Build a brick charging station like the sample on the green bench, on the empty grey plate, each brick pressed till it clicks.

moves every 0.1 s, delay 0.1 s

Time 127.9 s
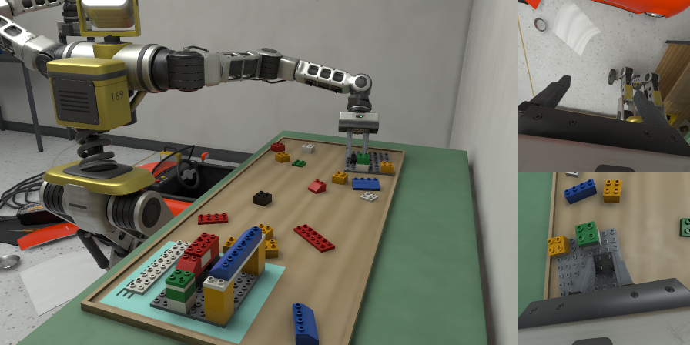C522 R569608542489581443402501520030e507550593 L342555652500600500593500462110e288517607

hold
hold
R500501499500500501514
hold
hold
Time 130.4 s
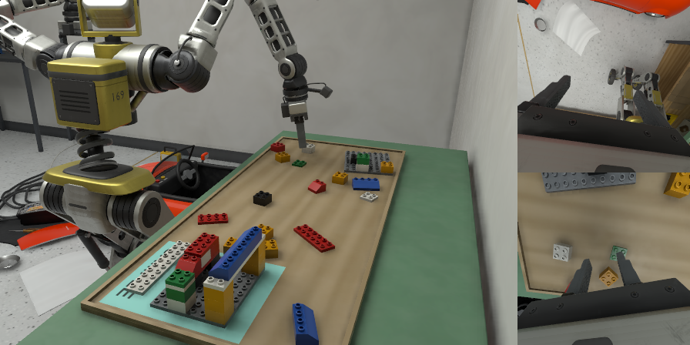C522 R530600550514599500502500400044e487485566 L342555652500600500593500462110e288517607

R474507502498470508500
R478508502498475506500
R487508501499485504500
R495506500499494502500
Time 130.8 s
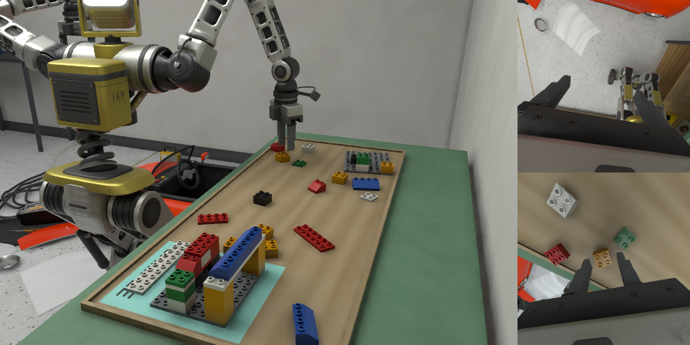C522 R518604552501600501548500412044e488484562 L342555652500600500593500462110e288517607

R499503500
hold
hold
hold
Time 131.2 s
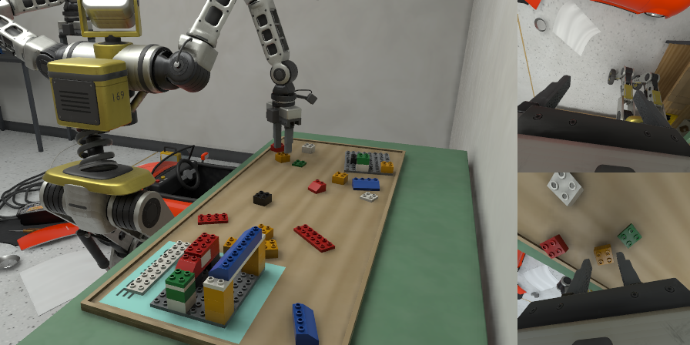C522 R517605552500600500550500413044e488485562 L342555652500600500593500462110e288517607

R500508500
R500516500
R500516500
R501510500
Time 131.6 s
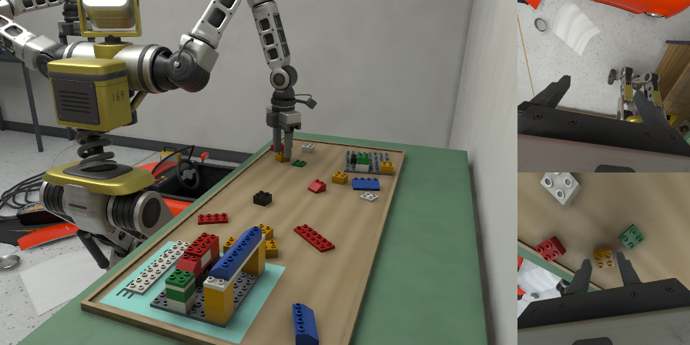C522 R517609552500600500550500413044e492486561 L342555652500600500593500462110e288517607

R500505500
R500502500
hold
R500500500500500500460
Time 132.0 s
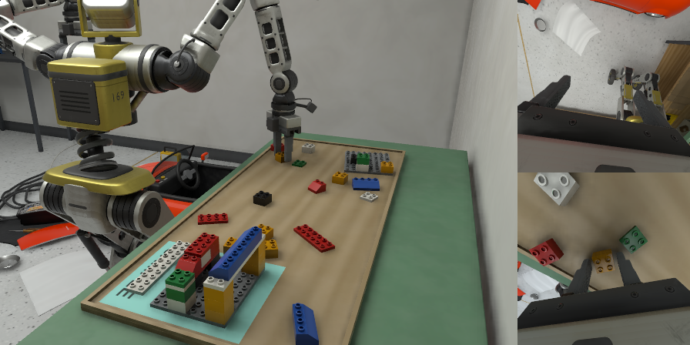C522 R518611552500600500550500413044e495488559 L342555652500600500593500462110e288517607

R500500500500500500460
R500500500500500500469
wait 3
R510488501500503500500
R523478502500506500500
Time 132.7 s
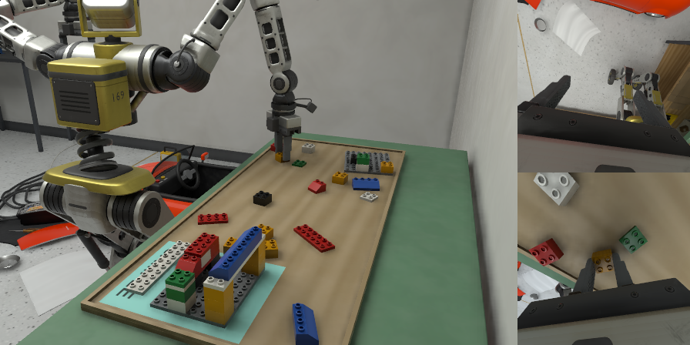C522 R518611552500600500549500413030e494487561 L342555652500600500593500462110e288517607

R538479504500510500500
R550486505500514501500
R557492506500516501500
R558494506500516500500
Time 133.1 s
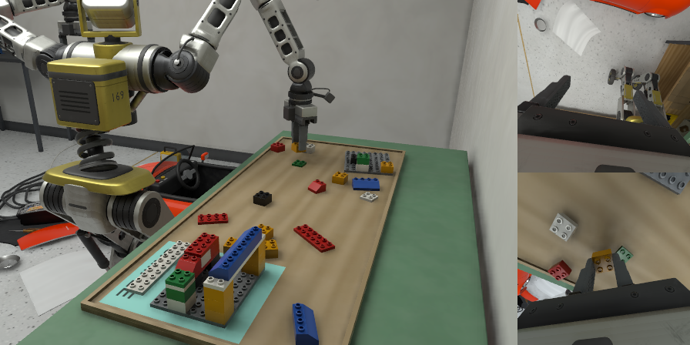C522 R532603553500600500537500407030e493490568 L342555652500600500593500462110e288517607

R557496506500516499500
R557498506500515499500
R558500506500515499500
R558501506500516499500
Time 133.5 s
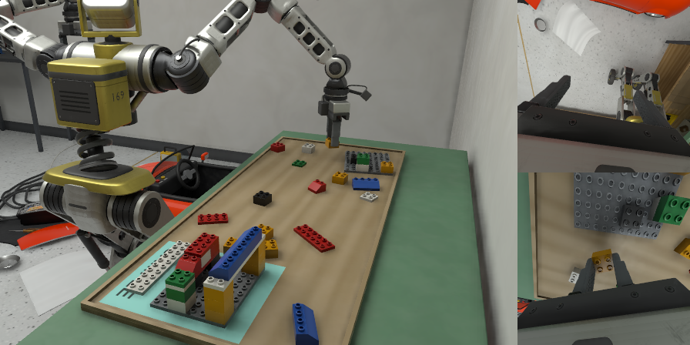C522 R556601555499600500514500401030e503502573 L342555652500600500593500462110e288517607

R558502506501516499500
R557505506501515499500
R551508505500514499500
R542510505500511499500
